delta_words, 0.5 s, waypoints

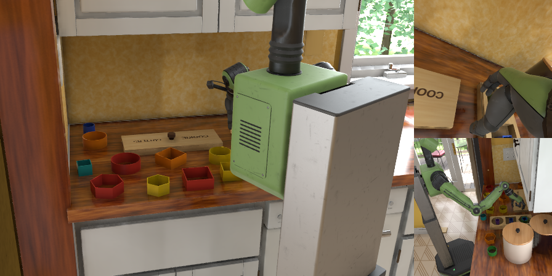R 100 621 1610, 0 100 0, 13 0 99, 67, tips 15 6 125, 24 88 126, 7 87 125, -10 40 66. Base. Camera 710, 1 39 92, 100 -2 0

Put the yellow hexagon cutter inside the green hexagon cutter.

R left 1 up 1 near 1 open 1t500500500i500500500m500500500r500500500 B419491636
